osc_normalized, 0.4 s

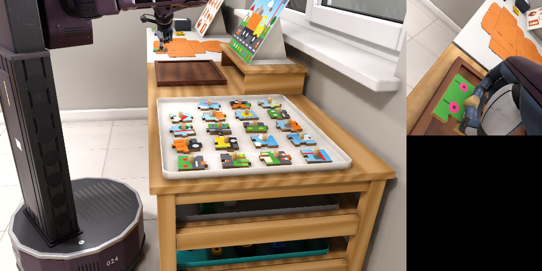R 448 -3 848, -1 0 -100, 62 78 -1, 2, tips 15 28 90, 15 47 91, 5 37 55, -8 35 48, -18 34 44. Base. Camera -445 -1206 1161, 62 65 -43, 73 -68 2

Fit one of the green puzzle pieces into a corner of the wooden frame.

[0.092, 0.440, -0.002, 0.002, -0.004, 0.021, 1.00, 0.000, 0.000, 0.000, 0.000, 0.000, 0.000, 0.000, 0.000, 0.000, 0.000, 0.000, 0.000, 0.000, 0.000, 0.000, 0.000, 0.000, 0.000]
